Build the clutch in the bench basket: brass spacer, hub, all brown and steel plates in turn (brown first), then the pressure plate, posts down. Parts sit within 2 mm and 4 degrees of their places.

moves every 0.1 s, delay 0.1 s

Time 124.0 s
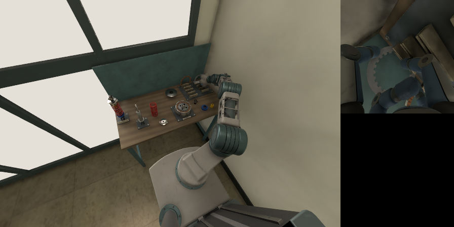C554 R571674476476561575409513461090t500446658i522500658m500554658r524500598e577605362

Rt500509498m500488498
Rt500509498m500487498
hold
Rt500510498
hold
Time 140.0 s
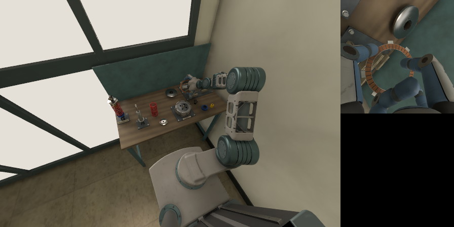C554 R533654429460563566488425565095t500439658i522500658m500552659r524500598e566565333

R492499456478534527500
R492504457478535526500
R492508459477536524500
R492512461478535522500
R492516464479533519500
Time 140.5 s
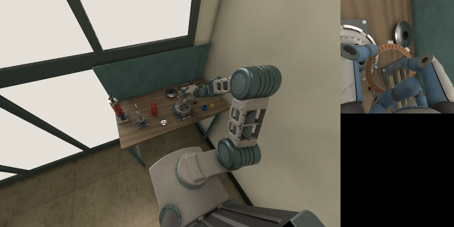C554 R529655405469572562562466570095t500439658i522500658m500552659r524500598e561555318

R494517471483527514500
R496516480488520510500
R498513488493511506500
R499509495497504502500
R499504499499501500500
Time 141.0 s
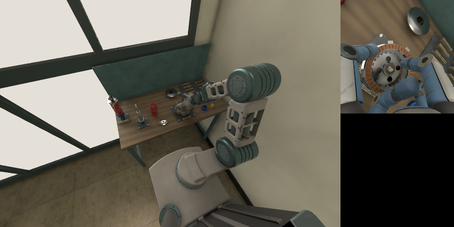C554 R526663392476580554591499541095t500439658i522500658m500552659r524500598e557553315

R499501500
hold
hold
R501502501e501502500
R501504501e500503502
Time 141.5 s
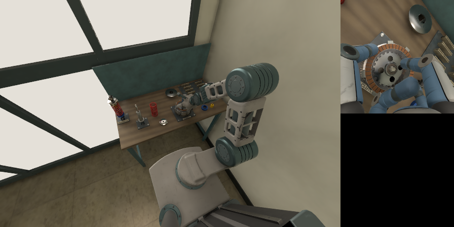C554 R526664391477581554592500540095t500439658i522500658m500552659r524500598e556553316

R501507501500501500500e499503505
R501508502e498504507
R501509501500501499500e497504507
R501507501e498503506
R499505500e499502504
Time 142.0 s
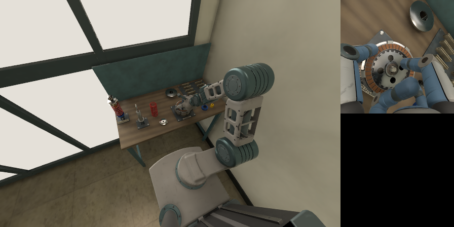C554 R527667392478581554592499539095t500439658i522500658m500552659r524500598e555555318

R500503500e500501502
Re500500501
R500500500
hold
hold
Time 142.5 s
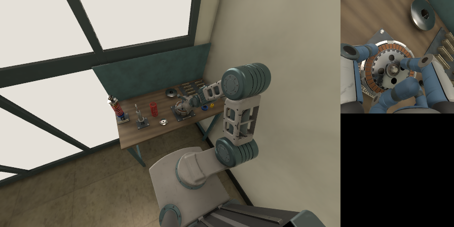C554 R527669392478581554592499539095t500439658i522500658m500552659r524500598e555555320

Rt500490500i507500499m500513500
Rt500482499m500518500
Rt500476498i507500499
Rt500491499i509500500m500518499
Rt500504500i510500500m500507499
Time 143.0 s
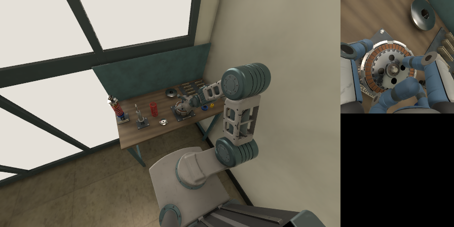C554 R527669392478581554592499539116t500427658i527500657m500562659r524500598e554555320

Rt500510501i511500501m500502499
Rt500508501i510500501
Ri507500500
Rt500502500
hold
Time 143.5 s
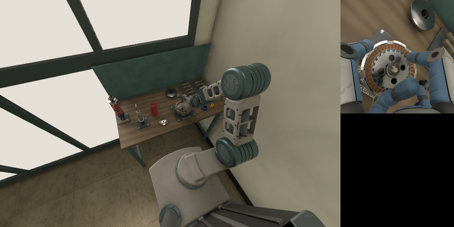C554 R527669392478581554592499539123t500429658i541500658m500571658r524500598e554555320

Ri501500500
hold
hold
R500497500
R499494501
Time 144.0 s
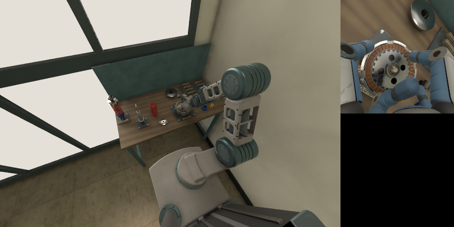C554 R527669392478581554592499539122t500430658i543500657m500571658r524500598e554555320

R497490506503499501500
R494488514505498503500
R489488524508497504500
R484491532510496505500
R480496539509496505500
